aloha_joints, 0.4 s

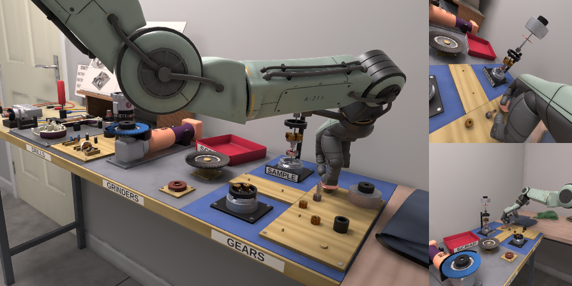R joints 41 36 59 34 -80 -67, 645 -336 48, 0 0 -100, 91 41 0, 11, tips 23 35 129, 23 78 131, 8 52 89, -13 48 80. Torso joints 746. Base. Camera -44 -458 324, 83 48 -30, 51 -86 5
[0.720, 0.630, 1.032, 0.590, -1.394, -1.169, 0.10, 0.023, 0.035, 0.129, 0.023, 0.078, 0.131, 0.008, 0.052, 0.089, -0.013, 0.048, 0.080, 0.746, 0.000, 0.000, 0.000]

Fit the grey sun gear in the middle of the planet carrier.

[0.715, 0.585, 1.021, 0.578, -1.307, -1.133, 0.06, 0.022, 0.039, 0.128, 0.024, 0.073, 0.131, 0.008, 0.053, 0.089, -0.013, 0.048, 0.081, 0.746, 0.000, 0.000, 0.000]
